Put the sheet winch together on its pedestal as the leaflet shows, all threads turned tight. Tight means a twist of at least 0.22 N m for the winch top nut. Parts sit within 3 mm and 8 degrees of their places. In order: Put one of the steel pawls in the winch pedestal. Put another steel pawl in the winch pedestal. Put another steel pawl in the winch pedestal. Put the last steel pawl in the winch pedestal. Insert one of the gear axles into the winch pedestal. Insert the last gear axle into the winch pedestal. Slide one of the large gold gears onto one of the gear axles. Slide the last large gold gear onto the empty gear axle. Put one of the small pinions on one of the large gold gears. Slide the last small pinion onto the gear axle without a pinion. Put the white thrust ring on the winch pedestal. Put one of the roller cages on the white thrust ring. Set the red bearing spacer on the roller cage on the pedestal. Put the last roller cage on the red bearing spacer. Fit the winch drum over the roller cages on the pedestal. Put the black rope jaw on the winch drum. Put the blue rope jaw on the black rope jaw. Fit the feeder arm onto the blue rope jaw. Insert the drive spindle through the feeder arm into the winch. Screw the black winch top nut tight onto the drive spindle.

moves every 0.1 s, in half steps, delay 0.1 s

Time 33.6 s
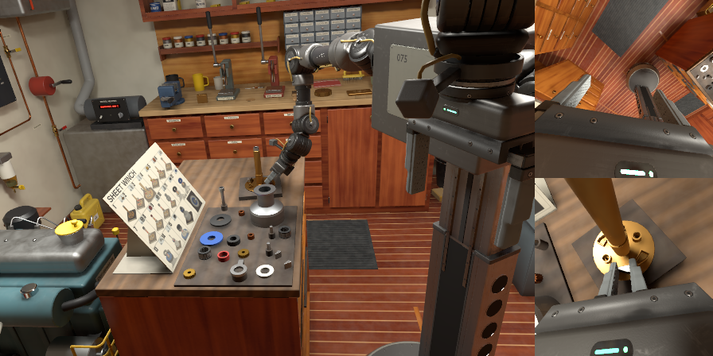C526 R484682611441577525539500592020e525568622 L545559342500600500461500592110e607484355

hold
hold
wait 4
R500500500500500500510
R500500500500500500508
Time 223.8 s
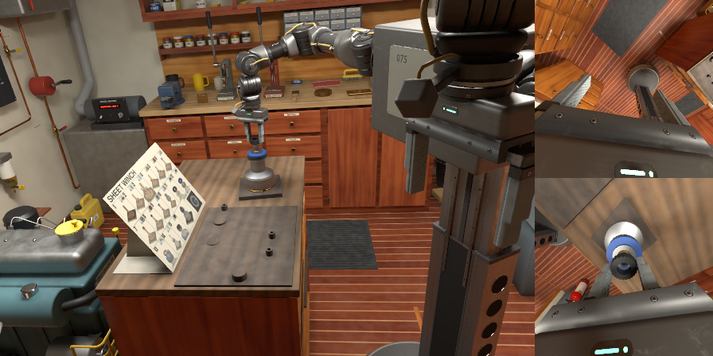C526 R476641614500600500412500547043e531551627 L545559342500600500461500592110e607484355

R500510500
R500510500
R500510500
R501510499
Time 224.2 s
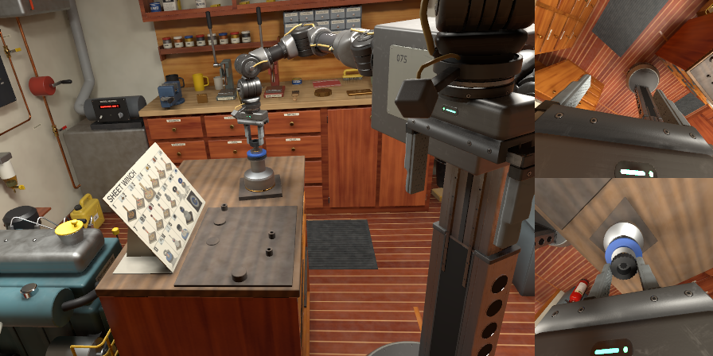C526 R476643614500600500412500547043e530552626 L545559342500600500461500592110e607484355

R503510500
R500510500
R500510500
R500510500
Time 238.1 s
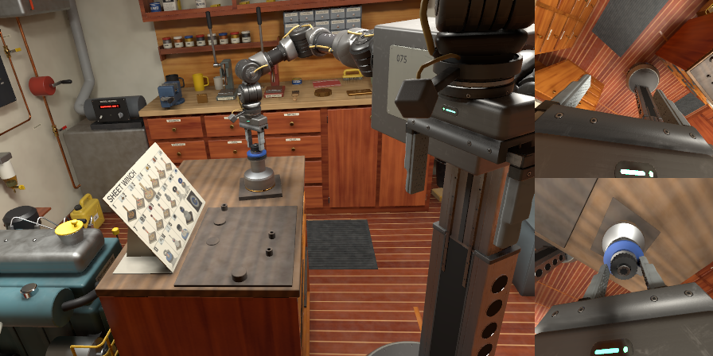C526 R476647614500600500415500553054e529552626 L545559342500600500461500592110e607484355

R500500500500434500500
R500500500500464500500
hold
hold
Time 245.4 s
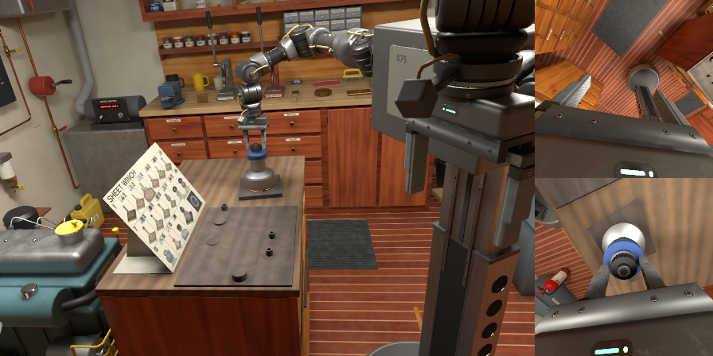C526 R476647614500600500401500515053e529552626 L545559342500600500461500592110e607484355

hold
R500500500500500500483
R500500500
hold
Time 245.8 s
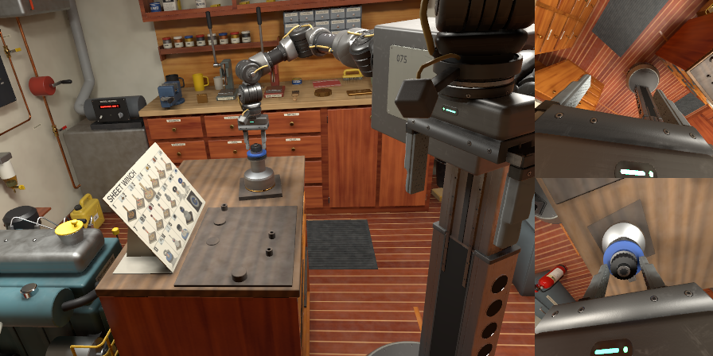C526 R476647614500600500401500514049e529552626 L545559342500600500461500592110e607484355

hold
hold
hold
R500500500500508500500
R500500500500540500500
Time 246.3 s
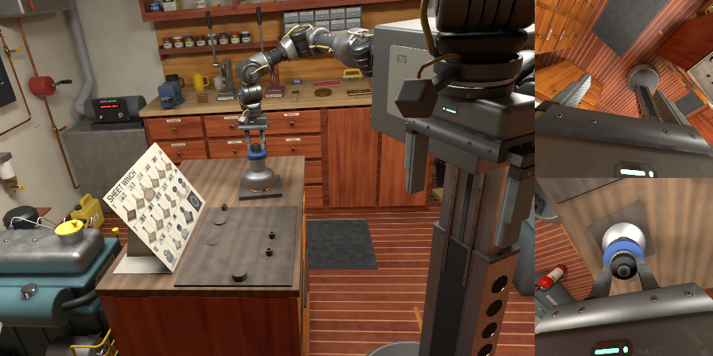C526 R476647614500600500401500515042e529552626 L545559342500600500461500592110e607484355

R500500500500574500500
R500500500500598500500
R500500500500610500500
R500500500500612500500
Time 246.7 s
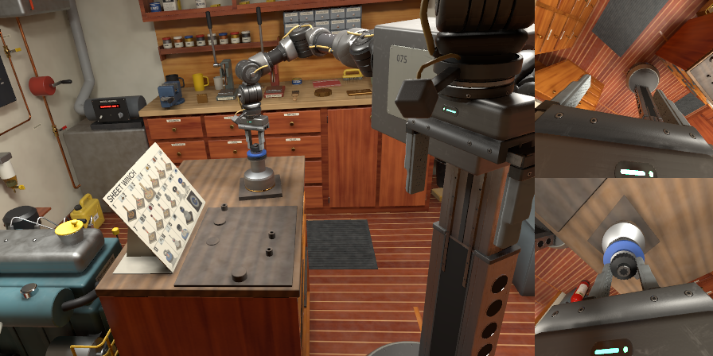C526 R476647614500600500424500565042e529552626 L545559342500600500461500592110e607484355

R500500500500612500500
R500500500500612500500e504506502 Le500500500
R500500500501612501500
R500500500501614501500
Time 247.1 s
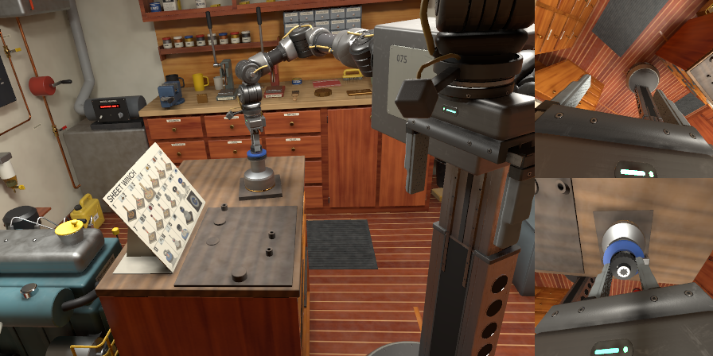C526 R476647614500600500497500600042e529553626 L545559342500600500461500592110e607484355

R500500500500612500500
R500500500500612500500
R500500500500612500500
R500500500500612500500
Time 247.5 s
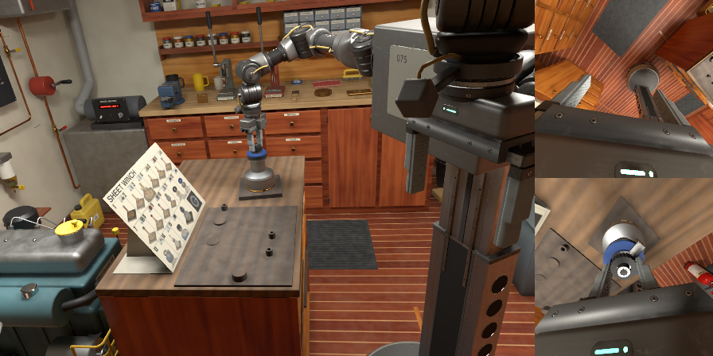C526 R476647614500600500571500571042e529553626 L545559342500600500461500592110e607484355

R500500500500614500500
R500500500500612500500
R500500500500612500500
R500500500500614500500
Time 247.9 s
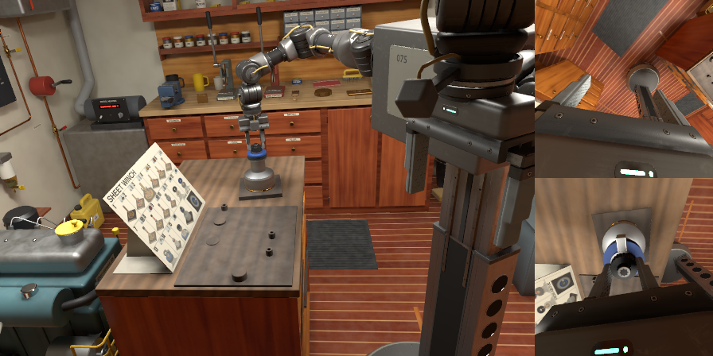C526 R476648614500600500600500496042e529552626 L545559342500600500461500592110e607484355

R499500499500614500500
R499500499500612500500
R499500499500612500500
R500500500500612500500
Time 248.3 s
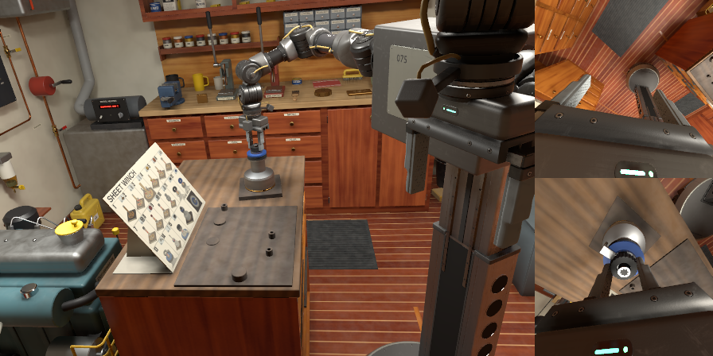C526 R476648614500600500565500424042e529552626 L545559342500600500461500592110e607484355

R500500500500612500500
R500500500500614500500
R500500500500614500500
R500500500500612500500
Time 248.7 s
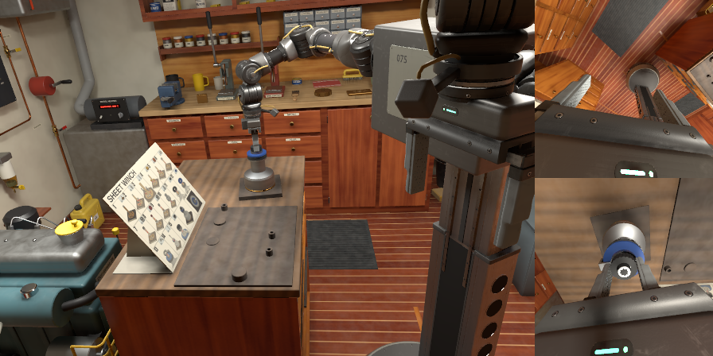C526 R476648614500600500488500401042e529552626 L545559342500600500461500592110e607484355

R500500500500608500500
R500500500500590500500
R500500500500568500511e501508501 Le500500500
R500500500500536500500
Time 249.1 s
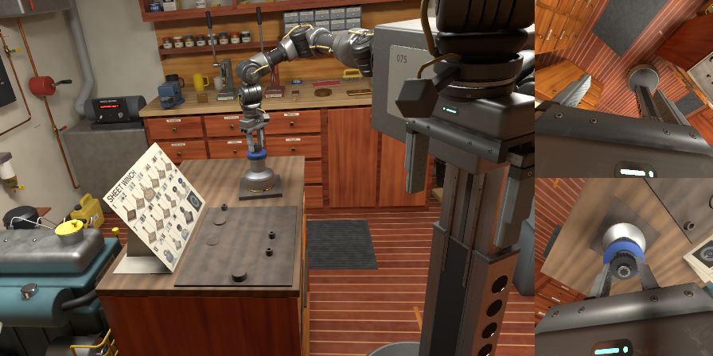C526 R476648614500600500426500433042e530553626 L545559342500600500461500592110e607484355

R500500500500512500500
hold
R500498500
hold
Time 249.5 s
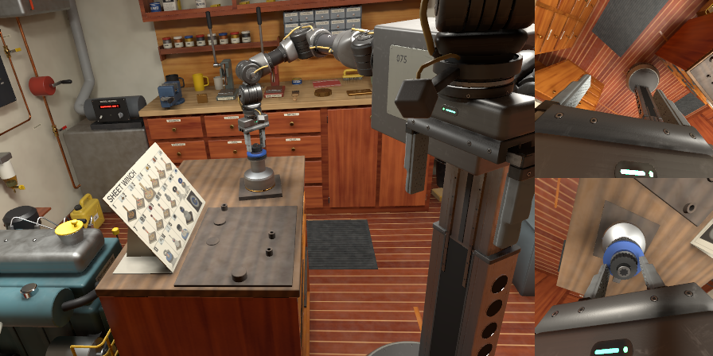C526 R476648614500600500419500441053e530553626 L545559342500600500461500592110e607484355

hold
hold
R500500500500462500500
R500500500500422500500
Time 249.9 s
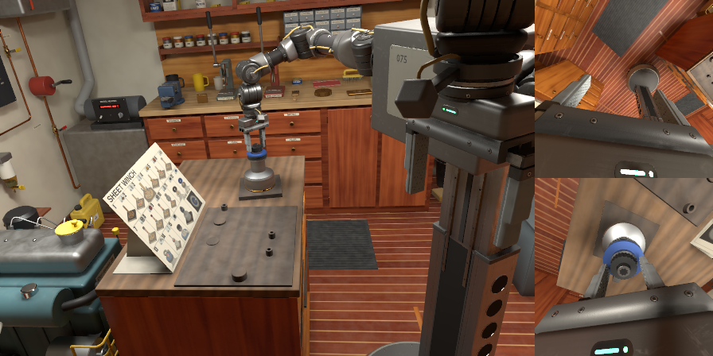C526 R476647614500600500426500433053e530553626 L545559342500600500461500592110e607484355

R500500500500398500500
R500500500500392500500
R501500499500388500500
R501500499500388500500
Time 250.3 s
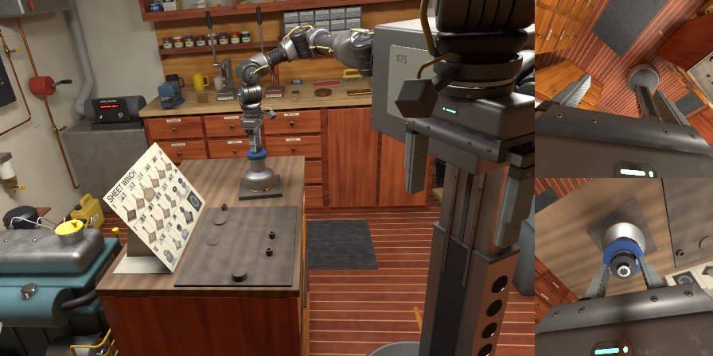C526 R476648614500600500494500400053e530553626 L545559342500600500461500592110e607484355

R500500500501388501500
R500500500501388501500
R500500500500386500500
R500498500500388500500
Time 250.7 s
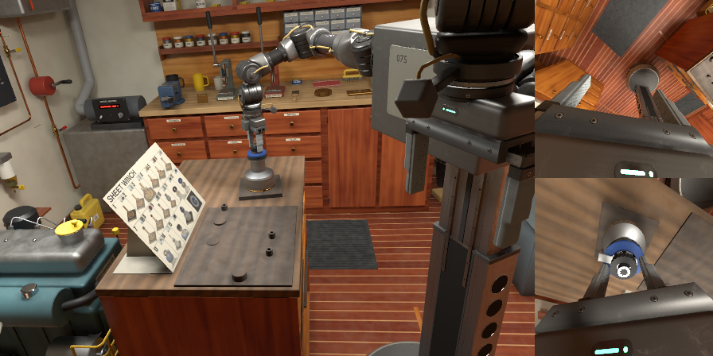C526 R476648614500600500569500427053e530552626 L545559342500600500461500592110e607484355

R500500500500388500500
R500500500501388499500
R500500500500388500500
R500500500500386500500
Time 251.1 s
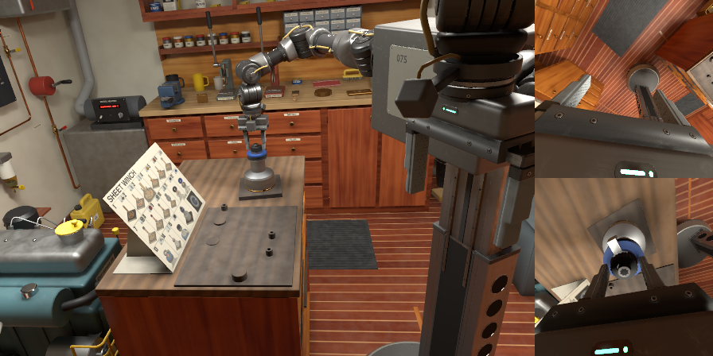C526 R476648614500600500600500501053e529552626 L545559342500600500461500592110e607484355

R500498500500388500500
R501500499500388500500
R500500500500388500500
R500500500500386500500
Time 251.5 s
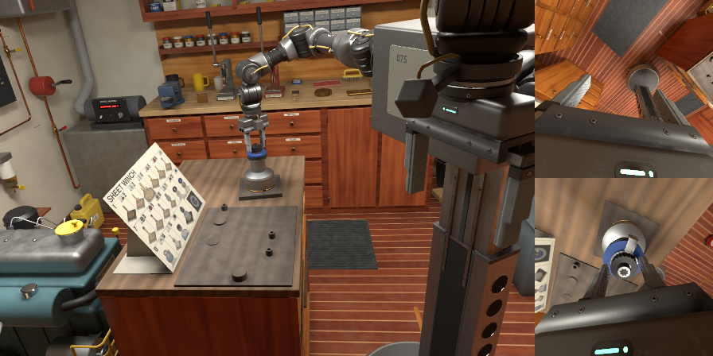C526 R476648614500600500567500574053e529552626 L545559342500600500461500592110e607484355

R500500500500388500500
R500500500500388500500e504504502 Le501500499
R500500500500390500500
R499498499499388501500
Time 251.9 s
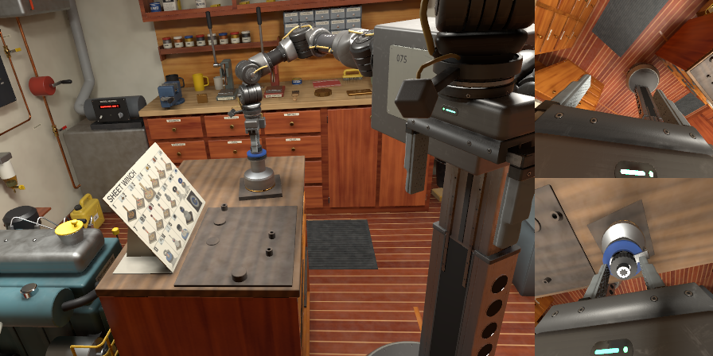C526 R475648614500600500492500600053e529553626 L545559342500600500461500592110e607484355

R503500500500386500500
R501500501500386500500
R500500500500388500500
R500498500500390500500
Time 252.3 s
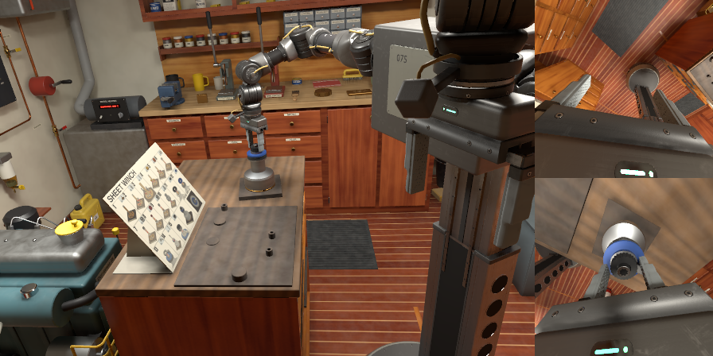C526 R476648614500600500421500561053e529552626 L545559342500600500461500592110e607484355

R500500500500410500500
R500500500500434500500
R500500500500464500500
hold
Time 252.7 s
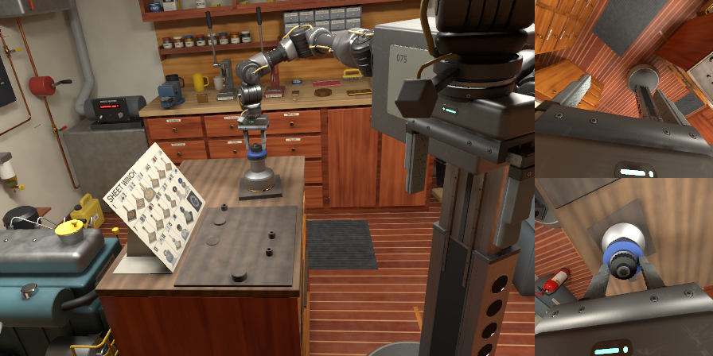C526 R476648614500600500401500515053e529552626 L545559342500600500461500592110e607484355

hold
R500500500500502500484
hold
hold
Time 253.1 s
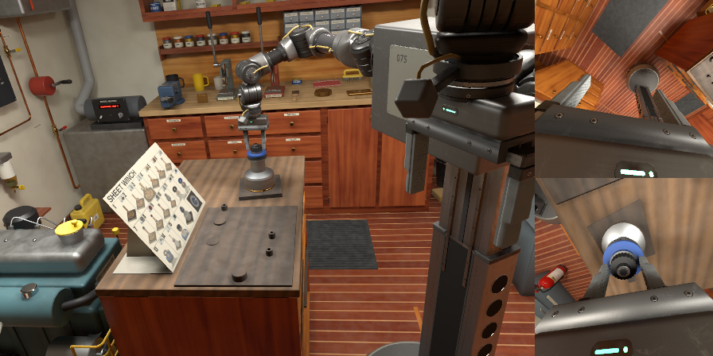C526 R476648614500600500401500515042e529552626 L545559342500600500461500592110e607484355

hold
hold
R500500500500500500495
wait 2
R500500500500538500500
R500500500500578500500
R500500500500600500500
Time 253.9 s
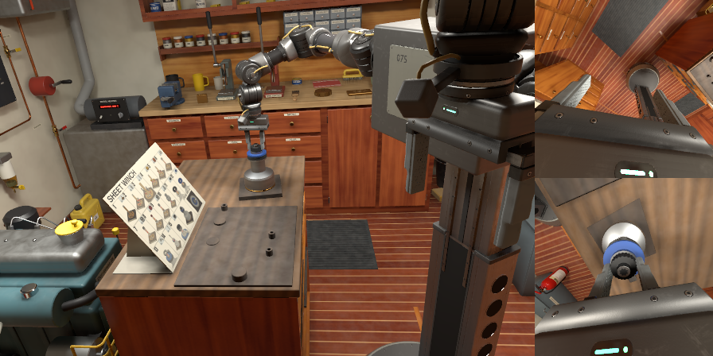C526 R476648614500600500406500533041e529552626 L545559342500600500461500592110e607484355

R499500499500604500500
R499500499500604500500
R499500499500608500500
R500500500501608501500
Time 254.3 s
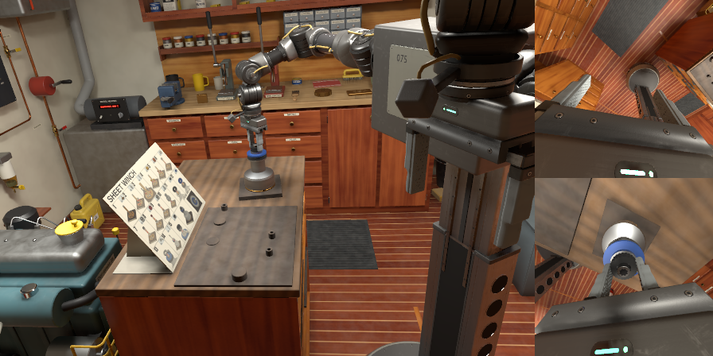C526 R476648614500600500454500589041e529552626 L545559342500600500461500592110e607484355

R500500500500606500500
R500500500500606500500
R500500500500606500500
R501500499500606500500e504506502 Le500500500
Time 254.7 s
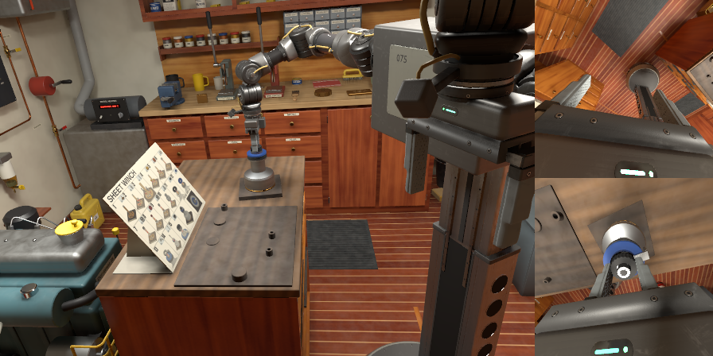C526 R476648614500600500530500595040e529552626 L545559342500600500461500592110e607484355

R501500499500606500500
R501500499500606500500
R501500499500602500500
R501500499500586500500
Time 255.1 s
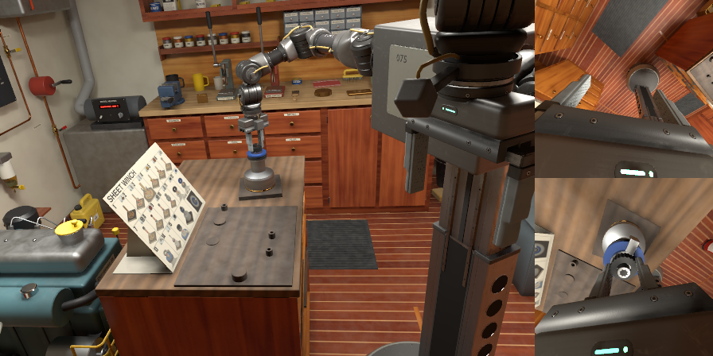C526 R476648614500600500588500547040e530553626 L545559342500600500461500592110e607484355

R501500499500570500500
R500500497500564500500
R500500497500564500500
R500500497500560500500
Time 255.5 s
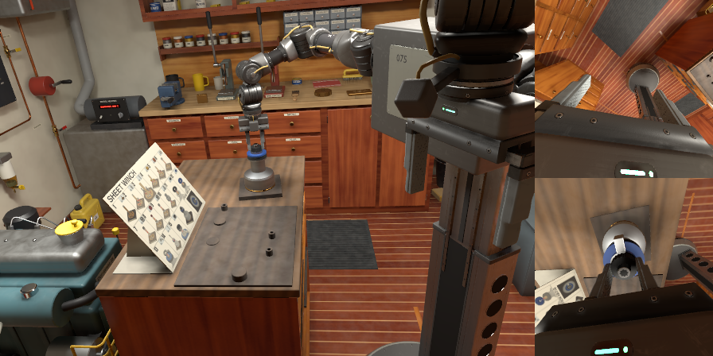C526 R476648614500600500600500496040e530553626 L545559342500600500461500592110e607484355

R499500499500558500500
R499500499500550500500
R499500499500542500500
R499500499500538500500
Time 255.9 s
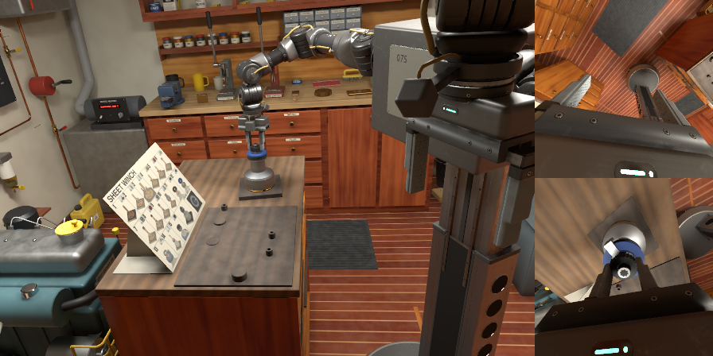C526 R476648614500600500591500458040e530553626 L545559342500600500461500592110e607484355

R499500499500538500500
R499500499500538500500
R499500499500538500500
R499498499500538500500
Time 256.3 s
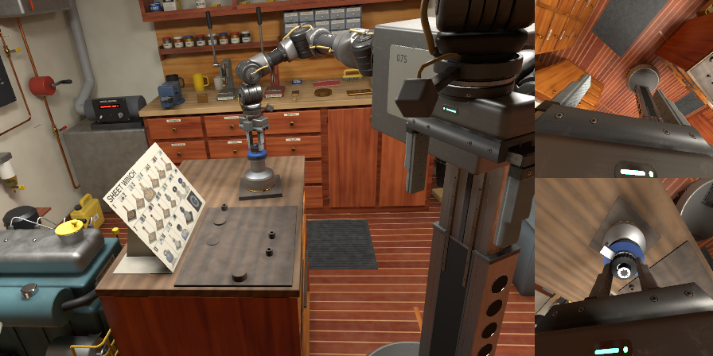C526 R476648614500600500576500435040e529553626 L545559342500600500461500592110e607484355

R499498499500538500500
R499498499499530501500
R499498499499520501500
R500500500500494500500
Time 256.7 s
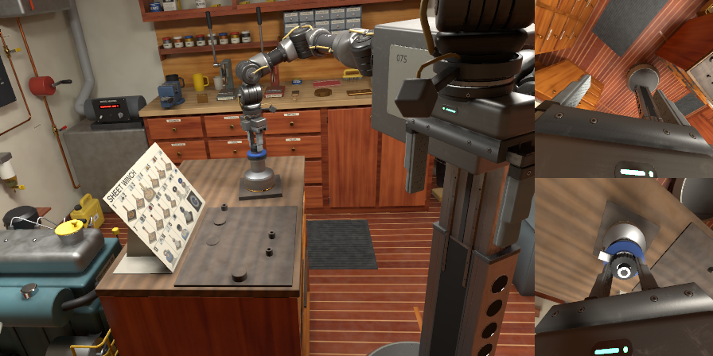C526 R476648614500600500560500420041e529553626 L545559342500600500461500592110e607484355

hold
hold
hold
hold
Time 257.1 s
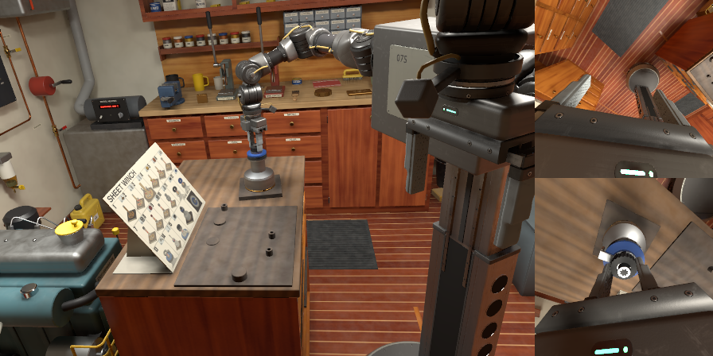C526 R476648614500600500562500421040e529553626 L545559342500600500461500592110e607484355

R501500499501498499513
hold
R500500500500498500500
hold
R501492501
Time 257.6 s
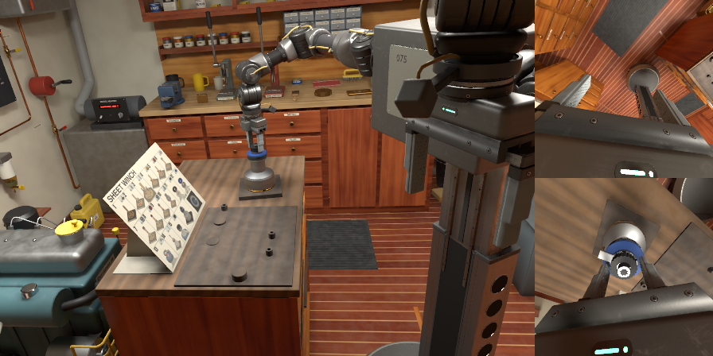C526 R476648614500600500562500422053e529553626 L545559342500600500461500592110e607484355

R501478499
R501462501500500500540
R501448507500500500540
R505446526500500500540
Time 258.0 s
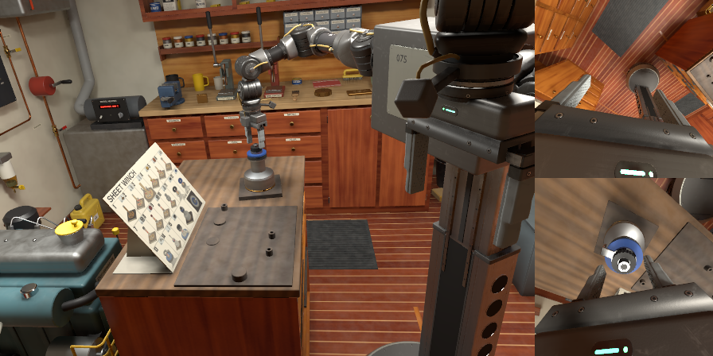C526 R476641615500600500562500422082e531551627 L545559342500600500461500592110e607484355

R512452554500500500528
R520464583
R522480603e525472506
R521490601e513466502
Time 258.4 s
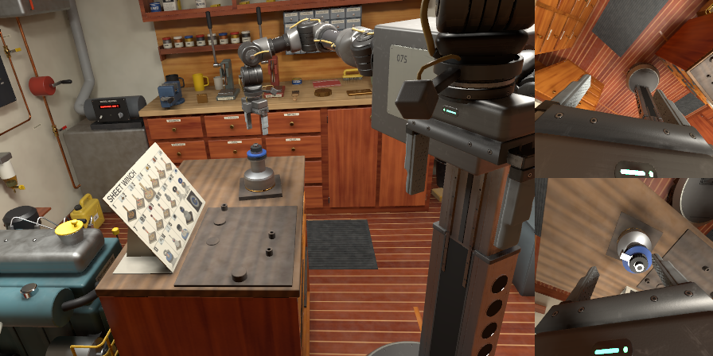C526 R479633630500600500562500422093e537547629 L545559342500600500461500592110e607484355

R516496578e504470499
R510498548e501484499
R504498521e499492499
Re500498500
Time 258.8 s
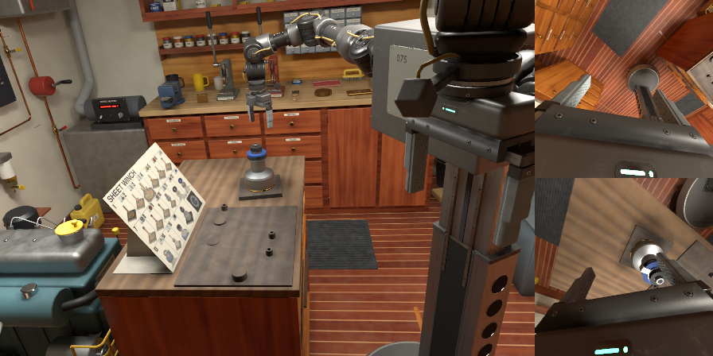C526 R481632642500600500563500422110e537543629 L545559342500600500461500592110e607484355

hold
hold
hold
hold
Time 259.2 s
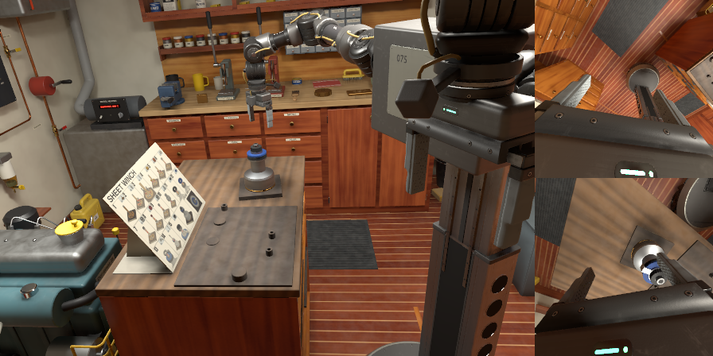C526 R481632642500600500562500422110e537543629 L545559342500600500461500592110e607484355

hold
hold
hold
hold
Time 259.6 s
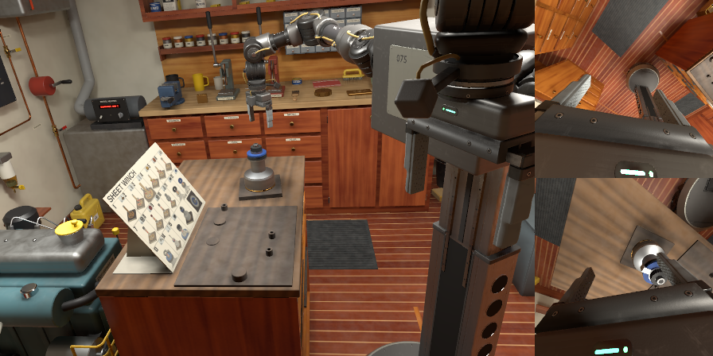C526 R481632642500600501562500422110e537543629 L545559342500600500461500592110e607484355

hold
hold
hold
hold
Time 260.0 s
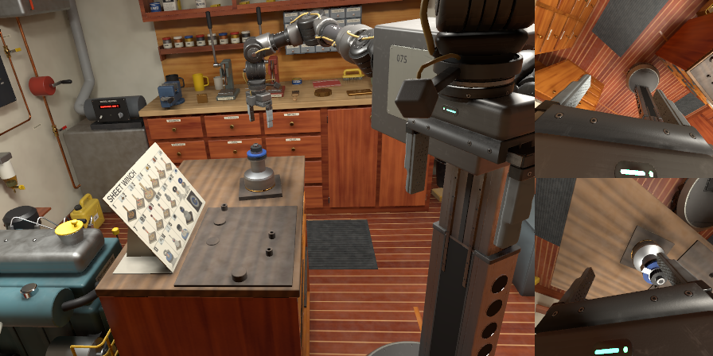C526 R481632642500600500562500422110e537543629 L545559342500600500461500592110e607484355

done
